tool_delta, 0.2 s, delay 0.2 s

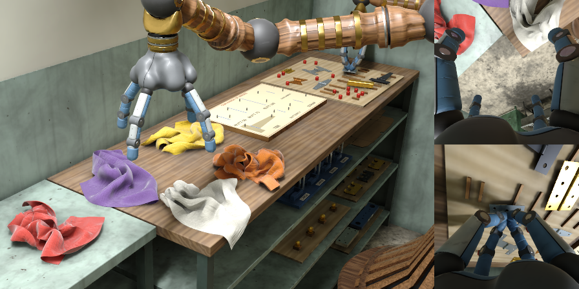R 575 700 2285, -7 99 -12, -86 -12 -49, 3, tips 0 -10 179, 11 0 180, -1 12 179, -12 0 179. L -98 486 1081, 0 100 0, 49 0 87, 195, tips 0 110 179, 110 0 179, 0 -110 179, -110 0 179. Base. Camera 746, 1 43 90, 100 -2 0

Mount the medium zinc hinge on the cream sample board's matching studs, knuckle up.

R507524475500500496497t500505497i491500495m501491495r509500495 L500500500 B500500500
